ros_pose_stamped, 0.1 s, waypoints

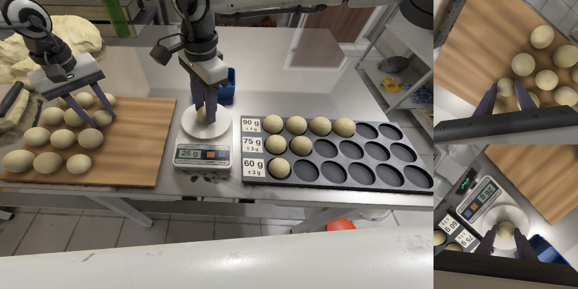R 487 3 65, 0 0 -100, 87 50 0, 48. L 519 307 32, 0 1 -100, -61 79 0, 48. Base. Head -4 56. Camera 141 -5 419, 56 -4 -83, -7 -100 0
right_pose: {position: {x: 0.4872, y: 0.0028, z: 0.0648}, orientation: {x: -0.500, y: -0.866, z: 0.002, w: 0.000}}
right_gripper: {position: 0.0478}
left_pose: {position: {x: 0.5192, y: 0.3074, z: 0.0321}, orientation: {x: -0.322, y: 0.947, z: 0.002, w: 0.002}}
left_gripper: {position: 0.0480}
base: {forward: 0.0000, left: 0.0000, turn_left: 0.000}
head: {pan: -0.069, tilt: 0.977}

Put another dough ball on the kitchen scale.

right_pose: {position: {x: 0.4817, y: -0.0068, z: 0.0790}, orientation: {x: -0.500, y: -0.866, z: 0.002, w: 0.000}}
right_gripper: {position: 0.0452}
left_pose: {position: {x: 0.5186, y: 0.3072, z: 0.0518}, orientation: {x: -0.322, y: 0.947, z: 0.002, w: -0.001}}
left_gripper: {position: 0.0460}
base: {forward: -0.0004, left: 0.0000, turn_left: 0.000}
head: {pan: -0.063, tilt: 0.962}
